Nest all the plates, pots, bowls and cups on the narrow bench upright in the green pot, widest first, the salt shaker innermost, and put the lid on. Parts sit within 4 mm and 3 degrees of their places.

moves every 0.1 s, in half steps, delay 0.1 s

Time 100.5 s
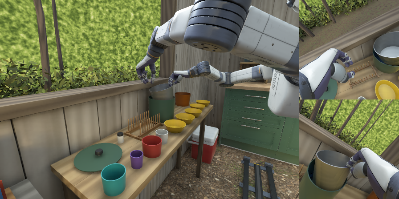C514 R536530487452584525433446552000t501549619i521544623m506556627r490543556l478541551e640524511 L498517433515597521582500443020t515471624i524436625m506436625r490460566l479461560e529478327

R504526502
R504536500
R504542502501496498500
R504542502500490496500
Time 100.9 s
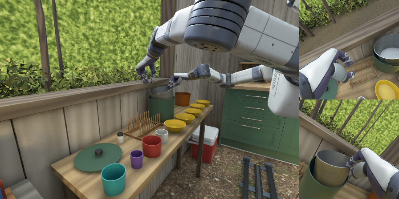C514 R536536487452584525433446552000t501549619i521544623m506556627r490543556l478541551e642528511 L498517433515597521582500443020t515471624i524436625m506436625r490460566l479461560e529478327

R504538505499484493500
R504532505498480490500e527492512
R503528504499476488500e524482515
R502522501499474488500e522482514
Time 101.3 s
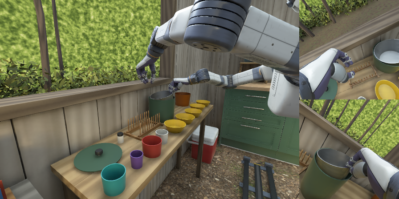C514 R537543487454587519425451544000t501549619i521544623m506556627r490543556l478541551e648527513 L498517433515597521582500443020t515471624i524436625m506436625r490460566l479461560e529478327

R500518500499472486500
R500512500499470486500t517524489i498490494
R500510500499470486500
R501510498499470484500
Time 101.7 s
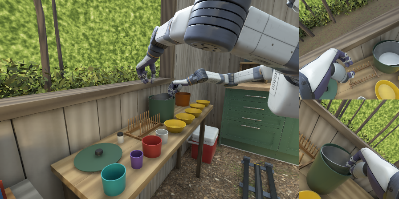C514 R537547488460591510413459528000t501548620i522546624m506556627r490543556l478541551e651523516 L498517433515597521582500443020t515471624i524436625m506436625r490460566l479461560e529478327

R498510499499472484500
R498510499499474486500t513519492i497490495m499485492
R498508499498480490500t504507498i499496498m500495498
Rt500500499i499500499m500501500
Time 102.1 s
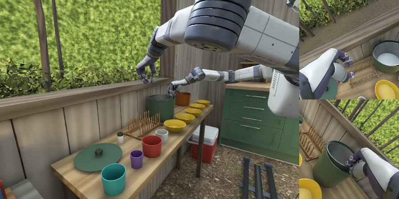C514 R537549488468595504406468511000t501547620i525548624m505556627r490543556l478541551e652518517 L498517433515597521582500443020t515471624i524436625m506436625r490460566l479461560e529478327

Rt500498500i498502500m500503500
R498496499t501497500i499503500m500505500
R496492500t508491503i500510501m500506499r500498504l500500503
R495488502499498497500t511489503m500503499r500499504l500499503
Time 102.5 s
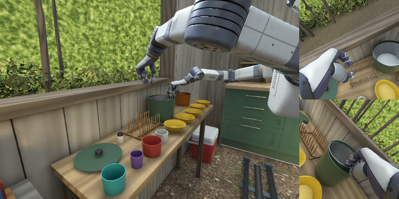C514 R537549487469595502405469509000t500543621i524551624m506560627r490543556l478541551e651518517 L498517433515597521582500443020t515471624i524436625m506436625r490460566l479461560e529478327

R496478500500498491500t513489503m500500499r500498507l501498506
R496468498499500486500t515491502l500499503
R496468498499500488500t513495501r500500504l500500503
R497478501499500493500t504500501r500500502l500500502
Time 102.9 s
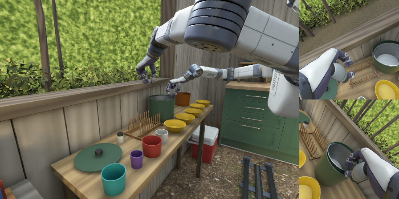C514 R536543487476597502403476508016t519529624i524560625m506561626r490541563l478540557e648513517 L498517433515597521582500443020t515471624i524436625m506436625r490460566l479461560e529478327

R499490502t497504500m501499499r500500502
Rt495504500l501500501
Rt496503500r500500501l501500501
Rt498501500r500500501
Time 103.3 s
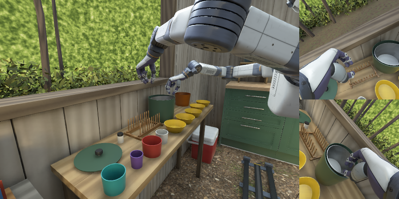C514 R536542487477597501403477508012t516533625i524560625m507560625r490541565l479540559e647512517 L498517433515597521582500443020t515471624i524436625m506436625r490460566l479461560e529478327

hold
R497500501500504500500
R490502502503508504500
R477502501505518512500e483506493
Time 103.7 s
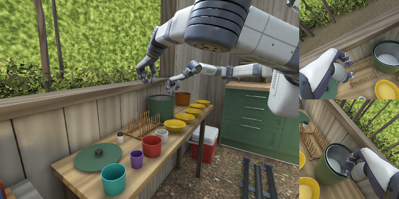C514 R535542488476597503403476511012t515533625i524560625m507560625r490541566l479540559e646512517 L498517433515597521582500443020t515471624i524436625m506436625r490460566l479461560e529478327

R461504502508528520500
R450506501509538525500
R445508501510542528500
R444506502510542528500
